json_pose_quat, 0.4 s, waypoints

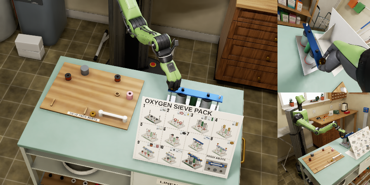R 711 -89 152, 0 0 -100, 99 17 0, 17, tips 17 25 125, 15 69 126, 7 45 70, -10 42 62. Base. Camera 1709 -687 1500, -58 25 -78, 35 94 4
{"arm": {"position": [0.711, -0.089, 0.152], "rotation": [0.001, -0.646, -0.763, 0.000], "gripper": 0.017, "thumb": [0.017, 0.025, 0.125], "index": [0.015, 0.069, 0.126], "middle": [0.007, 0.045, 0.070], "ring": [-0.010, 0.042, 0.062]}, "base": [0.000, 0.000, 0.000]}

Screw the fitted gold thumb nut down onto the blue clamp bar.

{"arm": {"rotation": [0.001, -0.647, -0.763, 0.001], "gripper": 0.011, "thumb": [-0.002, 0.030, 0.125], "index": [0.033, 0.064, 0.126], "middle": [0.007, 0.045, 0.069], "ring": [-0.010, 0.042, 0.063]}}
